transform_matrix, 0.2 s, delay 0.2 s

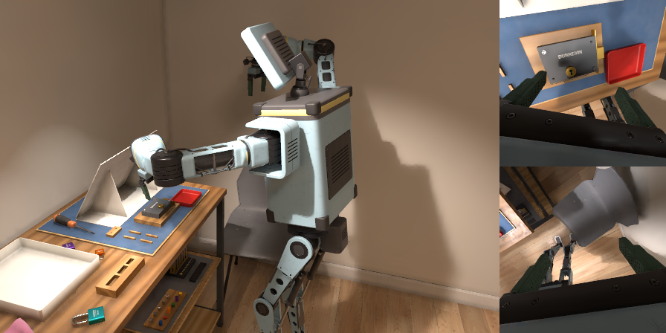R 436 -362 1259, 0 0 -100, 0 -100 0, 110. L 456 319 991, 4 -29 -96, -11 -95 28, 110. Base. Camera -604 1348 1728, 48 -78 -40, -84 -54 3
right matrix: 1.000 0.001 0.000 0.436 0.001 -1.000 0.000 -0.362 0.000 0.000 -1.000 1.259; gripper: 0.110
left matrix: 0.992 -0.115 0.044 0.456 -0.097 -0.953 -0.288 0.319 0.075 0.281 -0.957 0.991; gripper: 0.110
base: 0.000 0.000 0.000

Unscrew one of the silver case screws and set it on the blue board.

right matrix: 1.000 0.001 0.001 0.436 0.001 -1.000 0.001 -0.362 0.001 -0.001 -1.000 1.259
left matrix: 0.973 -0.231 0.018 0.461 -0.229 -0.971 -0.067 0.351 0.033 0.061 -0.998 0.982
